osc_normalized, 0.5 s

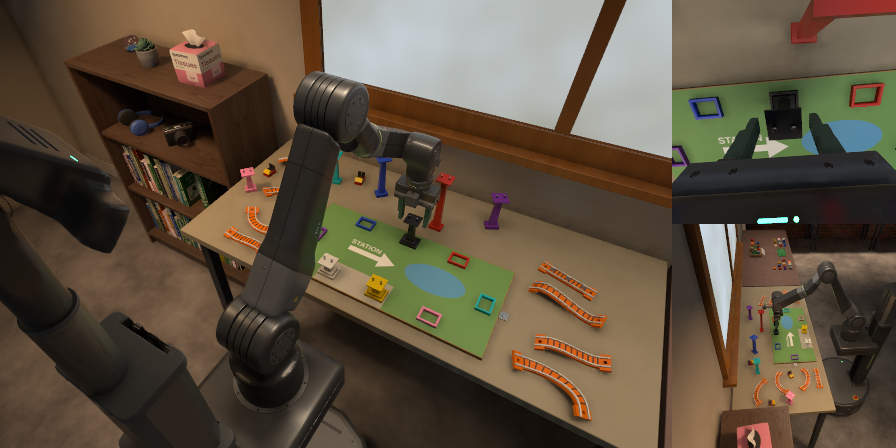R 605 -93 909, 0 0 -100, 0 -100 0, 62. Base. Camera -216 -359 1706, 61 39 -70, 52 -86 -2

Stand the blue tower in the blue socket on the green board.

[0.132, 0.089, 0.310, 0.000, -0.001, -0.132, -0.13, 0.000, 0.000, 0.000]
